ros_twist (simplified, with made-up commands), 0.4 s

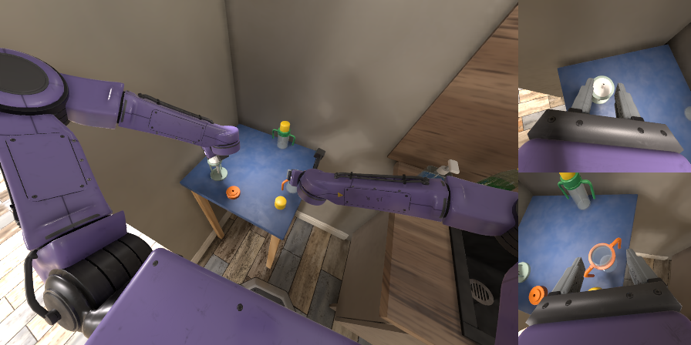R 536 29 134, 68 21 -71, 22 -97 -7, 76. L 496 369 173, 36 57 -74, 85 -53 0, 40. Base. Head 22 52. Camera 120 29 648, 57 23 -79, 37 -93 0

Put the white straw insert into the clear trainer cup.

right_twist: {linear: {x: -0.046, y: -0.080, z: -0.072}, angular: {x: 0.30, y: -0.62, z: 0.77}}
right_gripper: {position: 0.076}
left_twist: {linear: {x: 0.000, y: 0.000, z: 0.000}, angular: {x: 0.00, y: 0.00, z: 0.00}}
left_gripper: {position: 0.040}
cmd_vel: {linear: {x: 0.000, y: 0.000}, angular: {z: 0.000}}
head: {pan: 0.00, tilt: 0.00}
